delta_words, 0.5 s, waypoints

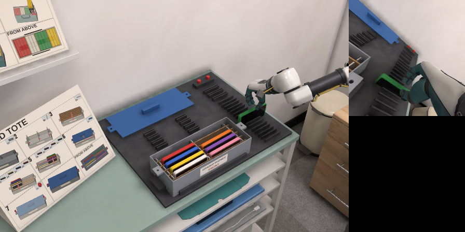R 299 1002 1186, 0 100 9, -58 -8 81, 17, tips 15 30 124, 24 62 125, 6 63 126, -10 41 66, -22 39 59. Base. Camera 1106, -1 67 75, 100 1 0

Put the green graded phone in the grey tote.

R left 2 down 25 away 2 cw 1 open 1t500500500i500500500m499499500r500500499l500500499 B500500500
